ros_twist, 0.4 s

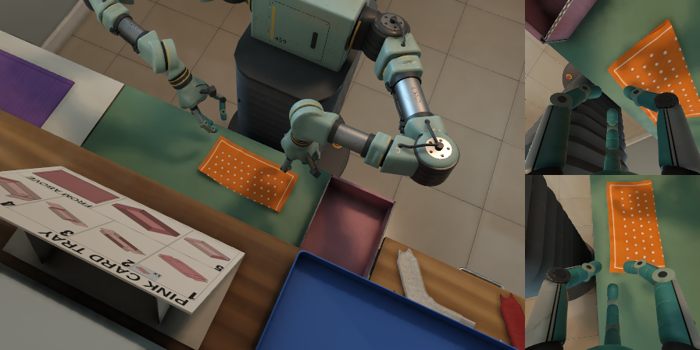R 354 -124 80, 9 62 -78, 85 -46 -27, 37, tips 0 -27 146, 23 13 147, -23 13 146. L 357 128 81, -4 -5 -100, 98 -19 -3, 38, tips 0 27 147, 24 -13 147, -23 -13 147. Base. Camera 876 246 1191, -36 -15 -92, -44 90 3

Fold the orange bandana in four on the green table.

right_twist: {linear: {x: 0.020, y: 0.091, z: -0.016}, angular: {x: -0.28, y: 0.11, z: -0.26}}
right_gripper: {position: 0.037}
right_thumb: {thumb_x: 0.000, thumb_y: 0.000, thumb_z: 0.000}
right_index: {index_x: 0.000, index_y: 0.000, index_z: 0.000}
right_middle: {middle_x: 0.000, middle_y: 0.000, middle_z: 0.000}
left_twist: {linear: {x: 0.074, y: -0.070, z: -0.015}, angular: {x: -0.09, y: 0.24, z: -0.49}}
left_gripper: {position: 0.038}
left_thumb: {thumb_x: 0.000, thumb_y: 0.000, thumb_z: 0.000}
left_index: {index_x: 0.000, index_y: 0.000, index_z: 0.000}
left_middle: {middle_x: 0.000, middle_y: 0.000, middle_z: 0.000}
cmd_vel: {linear: {x: 0.000, y: 0.000}, angular: {z: 0.000}}
